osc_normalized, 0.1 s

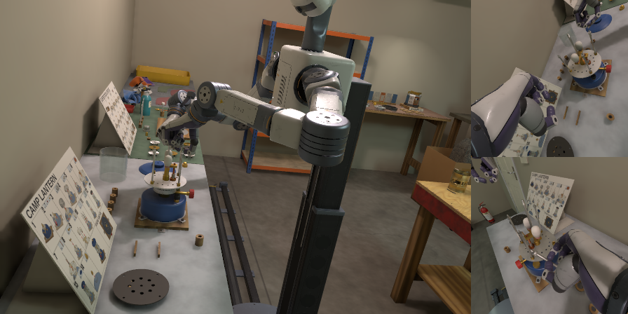R 447 -119 1035, -39 55 -74, 81 58 0, 0, tips 18 36 106, 19 52 108, 7 45 63, -10 43 56, -22 42 50. L 445 216 1133, 0 1 -100, -71 71 0, 6, tips 18 -32 106, 18 -62 108, 7 -43 74, -10 -40 66, -22 -39 60. Base. Camera 513 1325 1538, -19 -92 -33, -98 14 15

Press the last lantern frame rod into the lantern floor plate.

[0.026, 0.035, 0.044, 0.143, 0.104, 0.024, 0.99, 0.000, 0.000, 0.000, 0.000, 0.000, 0.000, 0.000, 0.000, 0.000, 0.000, 0.000, 0.000, 0.000, 0.000, 0.000, 0.000, 0.000, 0.000, 0.000, 0.000, 0.000, 0.87, 0.000, 0.000, 0.000, 0.000, 0.000, 0.000, 0.000, 0.000, 0.000, 0.000, 0.000, 0.000, 0.000, 0.000, 0.000, 0.000, 0.000, 0.000]
